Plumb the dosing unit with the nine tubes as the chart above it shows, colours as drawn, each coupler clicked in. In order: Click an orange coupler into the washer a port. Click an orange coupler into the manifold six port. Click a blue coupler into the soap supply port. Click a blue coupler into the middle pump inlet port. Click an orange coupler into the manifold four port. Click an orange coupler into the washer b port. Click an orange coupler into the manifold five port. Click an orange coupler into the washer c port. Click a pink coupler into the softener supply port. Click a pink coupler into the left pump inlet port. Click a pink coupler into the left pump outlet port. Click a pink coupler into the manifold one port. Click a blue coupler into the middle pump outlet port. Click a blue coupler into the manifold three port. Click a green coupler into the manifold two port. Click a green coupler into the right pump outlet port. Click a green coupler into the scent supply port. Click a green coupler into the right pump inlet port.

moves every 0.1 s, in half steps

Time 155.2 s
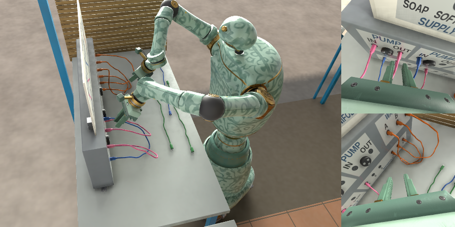C545 R463732544444577532550501587030e507663592 L455731463440577479467500594021e544674432

R505498587501524498500 L573496518498468499500
R503498588503524500500 L575500519498466499500
R505498587502524501500 L576500517500464500500
R504496584500524500500 L576500517500464500500
R504496584500524500500e512504555 L576500517500466497500
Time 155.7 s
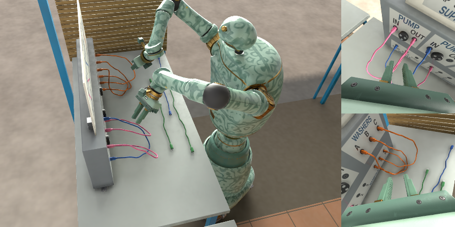C545 R464732567453577543568500573030e511662607 L475731468449577461439499579024e547665437

R505498587500524500500e510512559 L577502520500466497504
R505498587502524501500e510516559 L577502520498464499500
R505498587503524500500e511520560 L577500520500464500503
R506498585501524498500e517518556 L579502520500464500500
R504498584500524500500e519518553 L578502518498464499500
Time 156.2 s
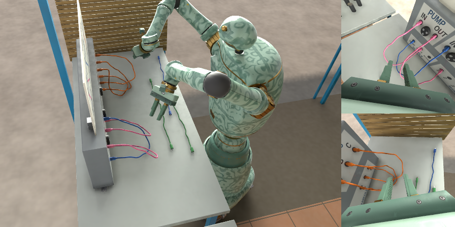C545 R465732591464577553583500556030e514666623 L495731473464577447417499556029e548659445

R504496581502524501500e518520550 L575502519498466499500
R504496574502522501500e516522546 L569500520500470500500
R503498554502516501500e513518534 L554500514501476498500
R504498535502510501500 L536500508501484498500
R503498517 L517500504500492500500
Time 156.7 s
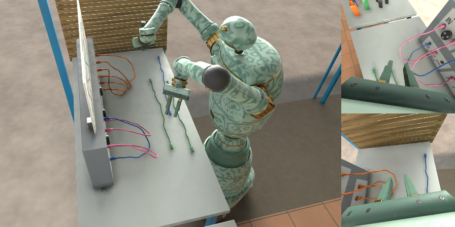C545 R466732609474577559591500541030e519671634 L511732477478577440406500534029e547657450

R499498504500502500500
R500500500 L502500501
hold
hold
hold
B499498498
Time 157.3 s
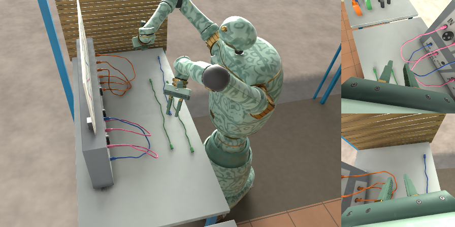C545 R466732609474577559592500540030e519671635 L512732477478576439406500533029e547657450

B497491493
B493483486
L501498506498500499500 B489474479
B487468474
B485464471
